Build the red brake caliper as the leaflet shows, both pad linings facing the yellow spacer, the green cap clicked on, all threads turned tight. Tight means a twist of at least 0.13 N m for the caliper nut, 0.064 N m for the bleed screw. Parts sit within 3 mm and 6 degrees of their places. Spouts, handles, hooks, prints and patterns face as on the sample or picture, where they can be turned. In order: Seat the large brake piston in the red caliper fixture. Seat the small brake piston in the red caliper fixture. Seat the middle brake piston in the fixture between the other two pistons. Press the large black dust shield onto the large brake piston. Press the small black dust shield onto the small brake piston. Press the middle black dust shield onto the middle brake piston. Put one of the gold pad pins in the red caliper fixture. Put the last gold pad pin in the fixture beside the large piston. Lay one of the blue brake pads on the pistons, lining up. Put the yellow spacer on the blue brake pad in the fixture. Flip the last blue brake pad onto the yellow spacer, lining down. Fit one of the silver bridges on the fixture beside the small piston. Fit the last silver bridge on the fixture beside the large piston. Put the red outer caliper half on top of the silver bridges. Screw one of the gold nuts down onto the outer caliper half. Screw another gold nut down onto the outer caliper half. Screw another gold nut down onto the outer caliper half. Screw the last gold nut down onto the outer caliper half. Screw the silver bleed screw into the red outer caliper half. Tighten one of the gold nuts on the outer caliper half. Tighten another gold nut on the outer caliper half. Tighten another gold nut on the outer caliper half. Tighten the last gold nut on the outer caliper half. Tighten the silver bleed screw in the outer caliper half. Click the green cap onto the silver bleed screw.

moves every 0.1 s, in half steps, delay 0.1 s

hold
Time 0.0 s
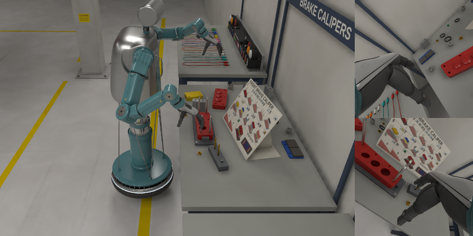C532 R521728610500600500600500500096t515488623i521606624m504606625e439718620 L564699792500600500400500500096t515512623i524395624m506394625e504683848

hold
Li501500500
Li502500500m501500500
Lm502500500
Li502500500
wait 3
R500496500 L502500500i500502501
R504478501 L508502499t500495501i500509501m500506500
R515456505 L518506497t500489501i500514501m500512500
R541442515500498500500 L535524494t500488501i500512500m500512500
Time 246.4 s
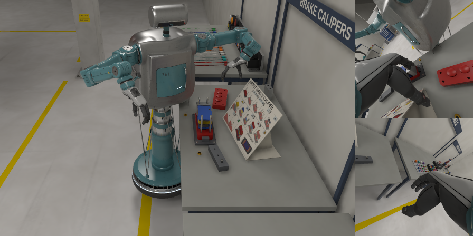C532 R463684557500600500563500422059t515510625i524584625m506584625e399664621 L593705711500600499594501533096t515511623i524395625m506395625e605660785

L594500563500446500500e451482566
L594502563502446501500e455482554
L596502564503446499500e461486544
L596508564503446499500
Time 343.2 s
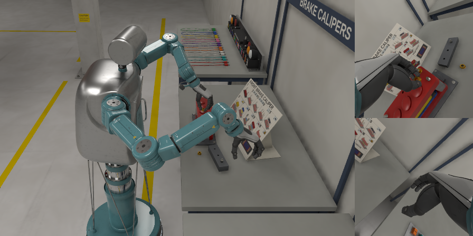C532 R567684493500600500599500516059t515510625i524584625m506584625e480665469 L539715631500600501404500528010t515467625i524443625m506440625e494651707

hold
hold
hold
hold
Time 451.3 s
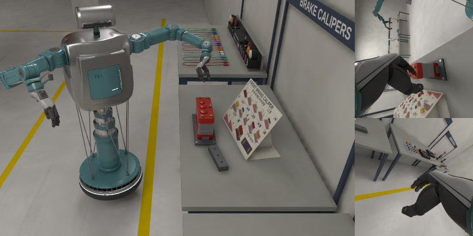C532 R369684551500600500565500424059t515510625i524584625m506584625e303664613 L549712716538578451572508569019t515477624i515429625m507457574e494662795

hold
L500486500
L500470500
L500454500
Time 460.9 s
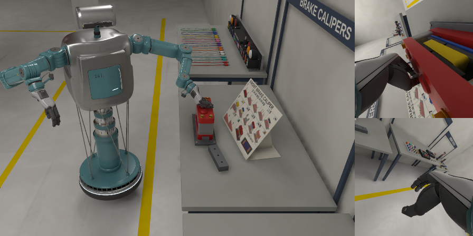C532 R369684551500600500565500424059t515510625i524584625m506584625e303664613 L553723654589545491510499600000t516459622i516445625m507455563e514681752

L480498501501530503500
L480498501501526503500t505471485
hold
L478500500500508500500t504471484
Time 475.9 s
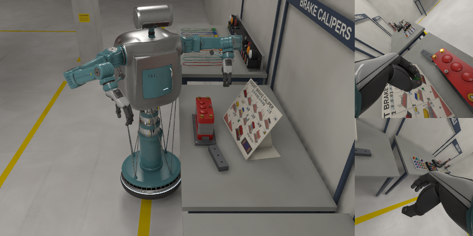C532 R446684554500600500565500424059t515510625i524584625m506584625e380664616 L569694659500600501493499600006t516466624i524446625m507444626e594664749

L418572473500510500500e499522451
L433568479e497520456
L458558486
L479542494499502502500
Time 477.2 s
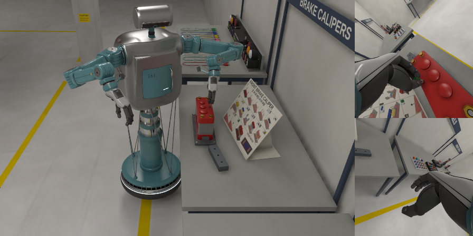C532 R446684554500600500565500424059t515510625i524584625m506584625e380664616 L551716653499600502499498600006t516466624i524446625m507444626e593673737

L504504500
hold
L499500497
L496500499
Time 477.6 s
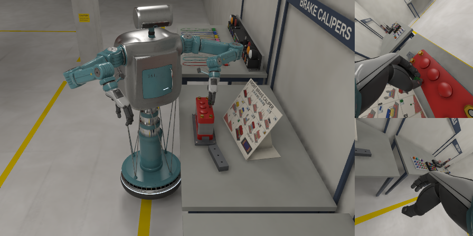C532 R446684554500600500565500424059t515510625i524584625m506584625e380664616 L552717653499600502499498600006t516466624i524446625m507444626e593673737

L494500500
L497500503
L499500504
L503502503
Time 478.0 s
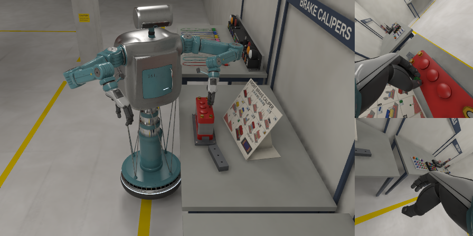C532 R446684554500600500565500424059t515510625i524584625m506584625e380664616 L551717653499600502499498600006t516466624i524446625m507444626e593673737

L504502501
L504502500
L505502498
L501504498
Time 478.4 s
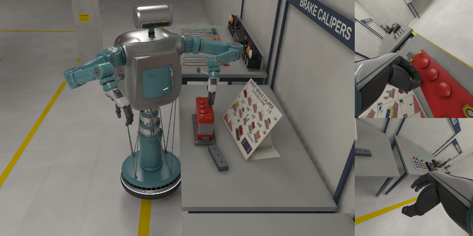C532 R446684554500600500565500424059t515510625i524584625m506584625e380664616 L551717653499600502499498600006t516466624i524446625m507444626e593673737

L498506499
L497510501
L498510499
hold
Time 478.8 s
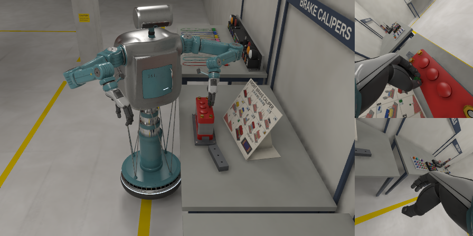C532 R446684554500600500565500424059t515510625i524584625m506584625e380664616 L551719653499600502499498600006t516466624i524446625m507444626e593674737

hold
hold
L500500500t499495499i500502499m499504498
Lt500499500i500501500m500501500
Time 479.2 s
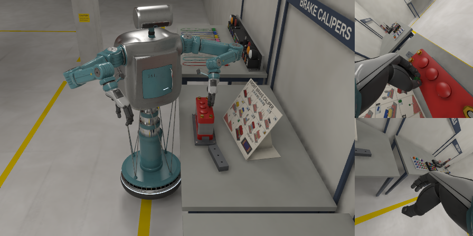C532 R446684554500600500565500424059t515510625i524584625m506584625e380664616 L551719653499600502499498600006t516466624i524446625m507444625e593674737

L500498500t500501500i500499500m500499500
Lt500501500i500498500m500498500
Lt500502500i500497500m500498500
Lt500502500i500496500m500497500
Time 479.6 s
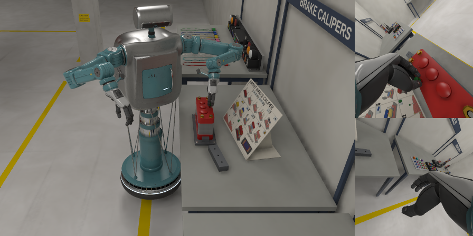C532 R446684554500600500565500424059t515510625i524584625m506584625e380664616 L551719653499600502499498600010t516468625i524444625m507443626e593674737

L502492501t500505499i500492500m500492499
L502480501498500499500t500503500m500494500
L500470500496500499500t499501500m500496500
L500468500496500499500t499499500
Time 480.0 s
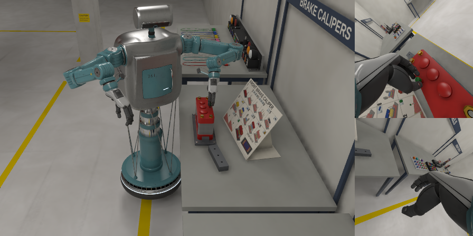C532 R446684554500600500565500424059t515510625i524584625m506584625e380664616 L551716653499600501499499600020t516472624i524437625m507436625e593673737

L501478498
Lt500499500
L500498500
hold
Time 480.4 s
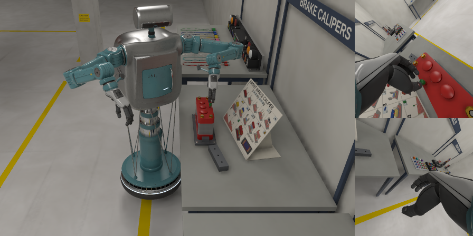C532 R446684554500600500565500424059t515510625i524584625m506584625e380664616 L551713653500600500499500600020t515471624i524436625m507436626e593672737

hold
L500502500t500495500i500505500m500506500
L500504500
L500506500t500495500i500505500m500506500
L500506500t500495500i500505500m500506500
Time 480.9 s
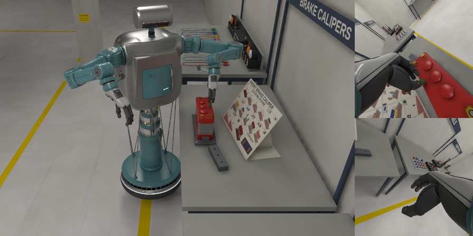C532 R446684554500600500565500424059t515510625i524584625m506584625e380664616 L551713653500600500499500600010t515466624i524440625m507441626e593672737

Lt500495500i500505500m500506500
L500502500t500495500i500505500m500506500
L500506500t500495500i499506500m500505500
L500514500t500495500
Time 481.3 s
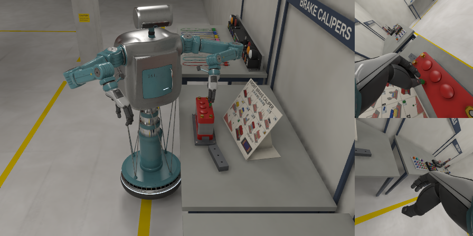C532 R446684554500600500565500424059t515510625i524584625m506584625e380664616 L551714653500600500499500600000t515461625i524446626m507448626e593673737

L500518500t500497499i499503499m500503499
L500516500t500492497i499504498m499504497
L499518502500500500500t501489496i499506498m499505497
L501524503t501491497i499504499m499506498
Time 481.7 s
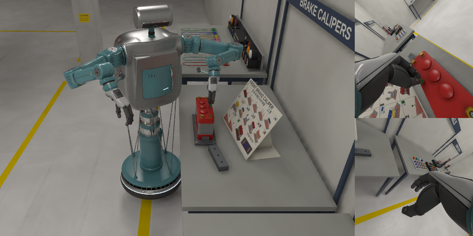C532 R446684554500600500565500424059t515510625i524584625m506584625e380664616 L551716653500600499499501600000t515459624i523449625m506449625e593673737

L501530503t501493498i500502499m500504499
L500534500
Lt501492498i499502499m500502500
Lt501491497i499503499m500503499
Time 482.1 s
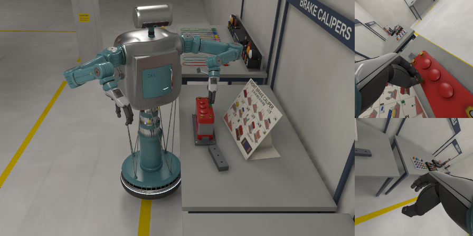C532 R446684555500600500565500424059t515510625i524584625m506584625e380664616 L552717653501600498499502600000t515459624i524450625m506452624e593674738

hold
Lt501489496i499504498
hold
L499528502t501490497i499503499m500502499
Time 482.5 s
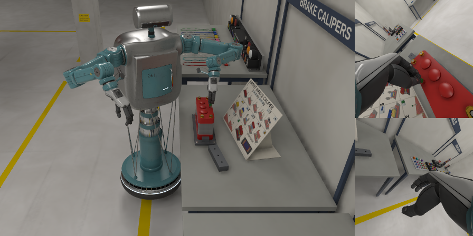C532 R446684555500600500565500424059t515510625i524584625m506584625e380664616 L552717653501600498499502600000t516459624i524450625m506453624e593674738

L499518502t500498498i500497500m500495500
L500508500t500508500i501490501m501486501
L498502499t499512501i501487501m500484502
L498492499t499514501i501487500m500486502
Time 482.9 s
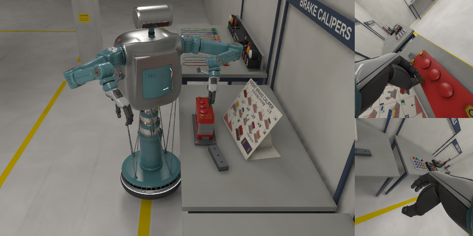C532 R446684554500600500565500424059t515510625i524584625m506584625e380664616 L552716653500600500499500600000t516460623i524445625m507446624e593674738

L497478501t500513502i499493500e501482496
L498474499t500505500i499498500m500498500
L498484499t501500500
L500496500t500498500i500501500
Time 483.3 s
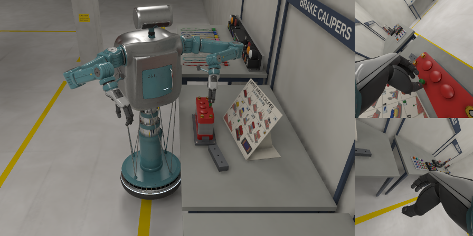C532 R446684554500600500565500424059t515510625i524584625m506584625e380664616 L551713653500600500499500600021t515472624i524435625m506436625e593671737

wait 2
L500502500t500497500i500503500m500503500
L500504500t500495500i500505500m500505500
L500506500t500495500i500505500m500505500
L500506500t500495500i500505500m500505500
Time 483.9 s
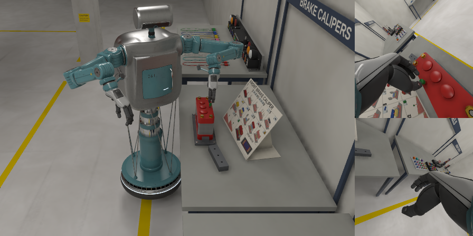C532 R446684554500600500565500424059t515510625i524584625m506584625e380664616 L551713653500600500499500600014t515468625i524439625m506439625e593671737

Lt500495500i500505500m500505500
L500504500t500495500i500505500m500505500
L500508500t500495500i500506500m500505500
L500514500t500495500i500506500m500505500
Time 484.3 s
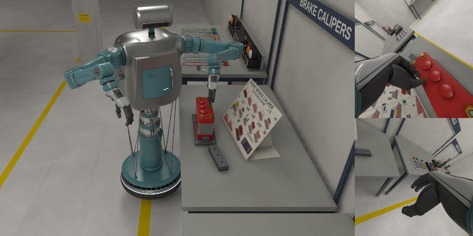C532 R446684554500600500565500424059t515510625i524584625m506584625e380664616 L551714653500600500499500600004t515463625i524444626m507444625e593672737

L500518500t500499499i500501499m500501499
L500518500t500494498i499504499m500503499
L500518500t501489497i498505498m499505498
L500524500t501485496i498507498m499507498
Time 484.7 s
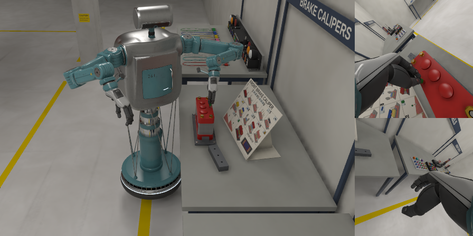C532 R446684554500600500565500424059t515510625i524584625m506584625e380664616 L552716653500600499499501600000t515459624i524449625m506448624e593673738

L502530501t502486495
L502536501
L500536500
hold
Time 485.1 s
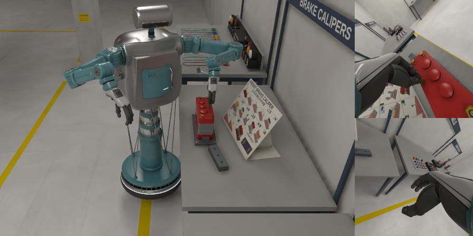C532 R446684555500600500565500424059t515510625i524584625m506584625e380664616 L552717653501600498499502600000t514458624i523450625m506451624e593673738

hold
L500524500t502489496i499504498m500502499
L500514500t502498499i500496500m501495500
L500506500t501508500i501488501m501488501
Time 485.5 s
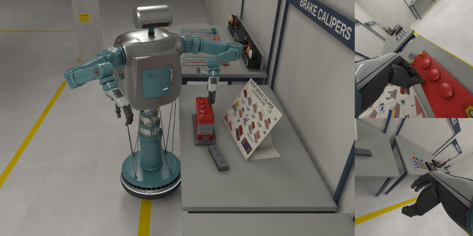C532 R446684554500600500565500424059t515510625i524584625m506584625e380665616 L552717653500600499499501600000t514458624i523449625m506450624e593673738

L500498500t501512500i501486501m501486501
L498484499t501514501i501487500
L498472499t501511501i500494500m500495501
L498478499t500504501i500499500
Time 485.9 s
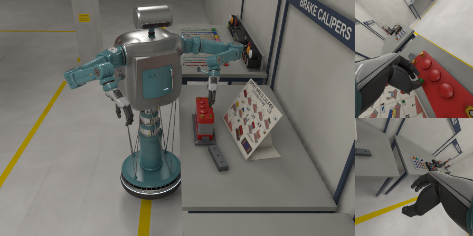C532 R446684554500600500565500424059t515510625i524584625m506584625e380665616 L551714653500600500499500600019t515470624i524435625m507437625e593672737

Lt500500501
Lt500499500
L500500500
hold
L500490500t500504500i500496500m500495500
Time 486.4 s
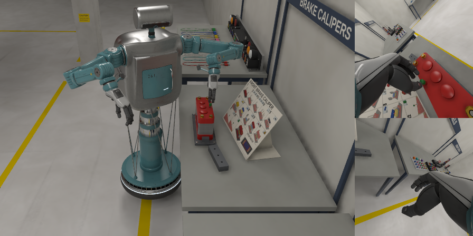C532 R446684554500600500565500424059t515510625i524584625m506584625e380664616 L551713653500600500499500600019t515471624i524436626m507436625e593672737

L502472501t500510500i500490500m500490500
L511454500500494500500t500515500i500485500m500485500
L523446500500484500500t500517500i500483500m500484500
L540444500500474500500
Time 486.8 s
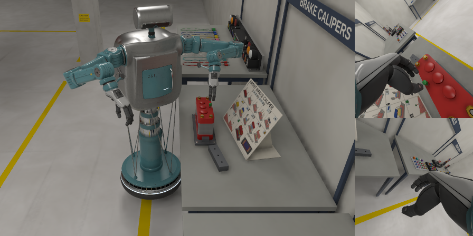C532 R446684554500600500565500424059t515510625i524584625m506584625e380664616 L553706653500600500496500600042t515481625i524425626m507425626e594669737

L554446499500466500500
L556452500500468500500
L548462499500478500500m500499500e500478506
L530476499501488498500
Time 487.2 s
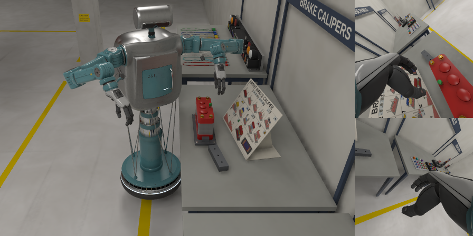C532 R446684554500600500565500424059t515510625i524584625m506584625e380664616 L563695653500600499475500597060t515491624i524416626m507416626e594664738

L513488500
L502498501
L500500500500500500500
hold
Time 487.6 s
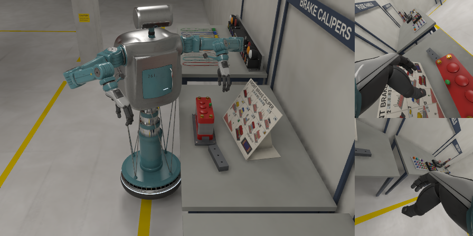C532 R446684554500600500565500424059t515510625i524584625m506584625e380664616 L566693653500600500471500596060t515491624i524416626m507416626e594663738

hold
hold
hold
hold
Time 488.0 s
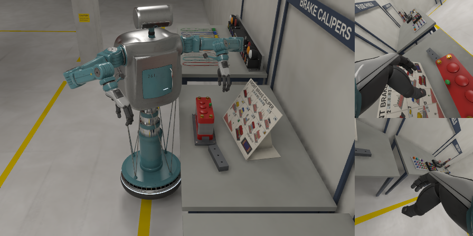C532 R446684554500600500565500424059t515510625i524584625m506584625e380664616 L566693653500600500471500596060t515491624i524416626m507416626e594663738

hold
hold
hold
hold
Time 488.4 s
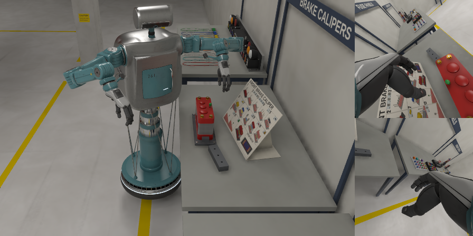C532 R446684554500600500565500424059t515510625i524584625m506584625e380664616 L566693653500600500471500596060t515491624i524416626m507416626e594663738

done
